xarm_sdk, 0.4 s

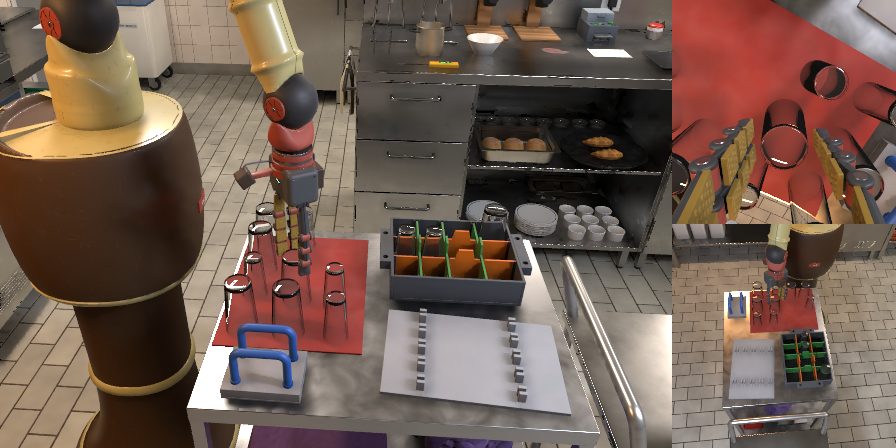R 411 -246 106, 0 0 -100, 41 -91 0, 57. Base. Camera 461 -1072 699, 2 84 -54, 100 -2 0
arm.set_servo_cartesian([410.9, -245.6, 106.3, -179.9, 0.1, 24.3])
arm.set_gripper_position(369)
base.move(0.0, 0.0, 0.0)

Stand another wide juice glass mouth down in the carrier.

arm.set_servo_cartesian([410.8, -245.7, 105.8, -179.8, 0.1, 24.3])
arm.set_gripper_position(258)
